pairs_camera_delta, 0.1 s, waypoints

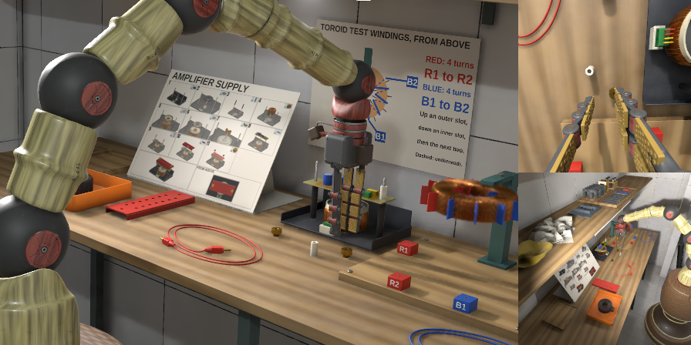R 162 97 1683, -5 97 25, 64 -16 75, 32. Base. Camera 585, 6 -97 -25

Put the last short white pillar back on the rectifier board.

position x=-41 y=+11 z=+9 rotation rx=-0.2 ry=-3.5 rz=-0.5 | base forward=+0 left=-1 turn_left=+0.0
